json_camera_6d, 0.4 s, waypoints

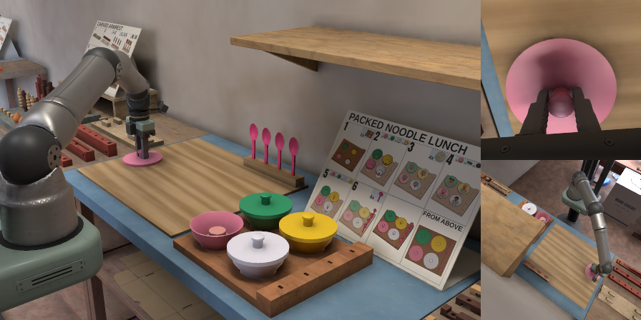R -323 -21 1789, 1 93 36, 62 28 -73, 27. Base. Camera 650, -2 -93 -36
{"arm": {"position": [-0.323, -0.021, 1.789], "rotation": [0.783, -0.230, 0.578, 0.622, 0.276, -0.733], "gripper": 0.027}, "base": [0.000, 0.000, 0.000]}

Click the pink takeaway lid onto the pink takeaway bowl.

{"arm": {"position": [-0.301, -0.044, 1.727], "rotation": [0.783, -0.232, 0.577, 0.622, 0.276, -0.733], "gripper": 0.000}, "base": [0.000, 0.000, 0.000]}
